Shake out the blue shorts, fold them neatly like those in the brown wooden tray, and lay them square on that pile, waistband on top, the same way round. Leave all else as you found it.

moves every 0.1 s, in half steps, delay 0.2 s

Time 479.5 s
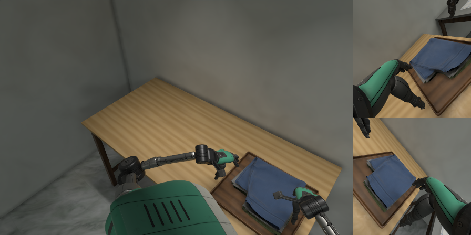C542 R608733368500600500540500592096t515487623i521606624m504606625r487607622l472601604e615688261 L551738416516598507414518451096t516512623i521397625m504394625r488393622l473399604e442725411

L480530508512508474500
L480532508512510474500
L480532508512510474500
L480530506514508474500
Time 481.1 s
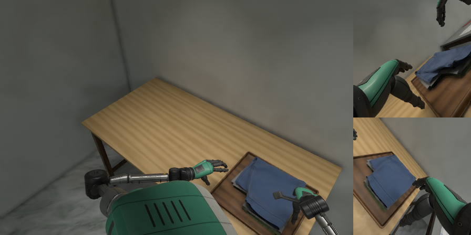C542 R608733368501600500540500592096t515487623i521606624m504606625r487607622l472601604e615689261 L542755421561577521428564475096t516512623i521397625m504394625r488393622l473399604e412723394

hold
hold
hold
hold
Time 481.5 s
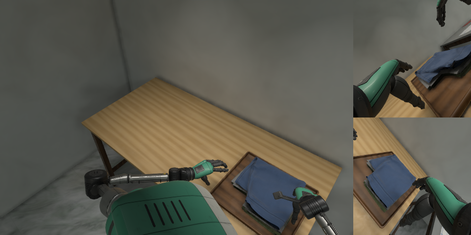C542 R608733368500600500540500592096t515487623i521606624m504606625r487607622l472601604e615689261 L542755421561577521428564475096t516512623i521397625m504394625r488393622l473399604e412723394

hold
hold
hold
hold
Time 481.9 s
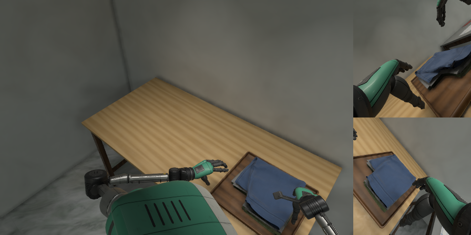C542 R608733368500600500540500592096t515487623i521606624m504606625r487607622l472601604e615689261 L542755421561577521428564475096t516512623i521397625m504394625r488393622l473399604e412723394

done
